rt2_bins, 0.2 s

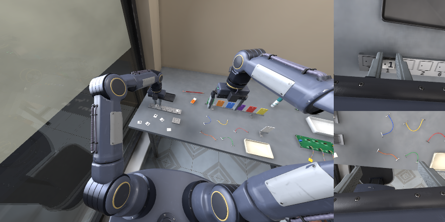R 428 -221 1021, 0 0 -100, 0 -100 0, 110. L 598 127 824, 0 0 -100, -18 -98 0, 24. Camera 49 7 1429, 62 6 -78, 10 -100 0

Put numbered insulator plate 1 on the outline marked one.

0 128 128 128 128 128 128 0 128 128 127 128 128 128 164
